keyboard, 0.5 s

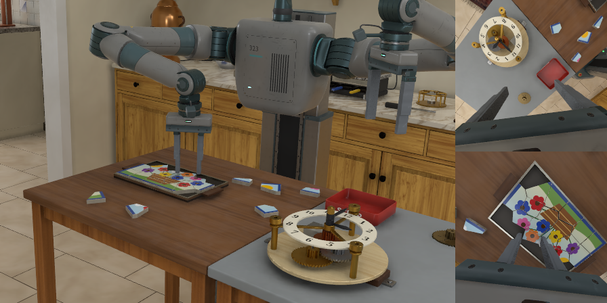R -94 572 1685, 0 100 0, -100 0 5, 51. L 376 324 1351, 0 100 0, -27 0 96, 125. Base. Camera 607, 1 29 96, 100 -4 0

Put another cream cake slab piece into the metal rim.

R> a39 r20 s83 e7 z4
